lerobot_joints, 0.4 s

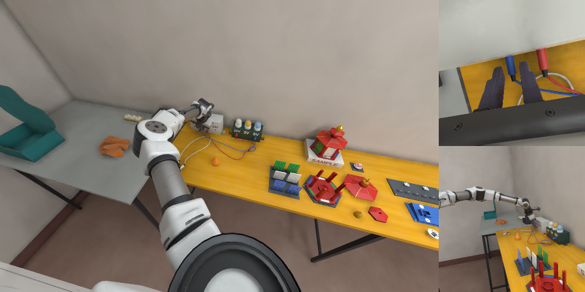R joints -48 96 115 63 -85 -52 166, 933 271 54, 39 23 -89, -7 -96 -28, 22. Torso joints 643. Camera 249 16 655, 67 14 -72, 20 -98 0
{"j1.pos": -48.3, "j2.pos": 95.7, "j3.pos": 115.5, "j4.pos": 62.9, "j5.pos": -85.2, "j6.pos": -51.8, "j7.pos": 165.8, "grip.pos": 20, "t1.pos": 643.2}

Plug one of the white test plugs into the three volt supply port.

{"j1.pos": -52.1, "j2.pos": 103.0, "j3.pos": 117.4, "j4.pos": 76.5, "j5.pos": -82.2, "j6.pos": -58.0, "j7.pos": 135.4, "grip.pos": 20, "t1.pos": 640.3}
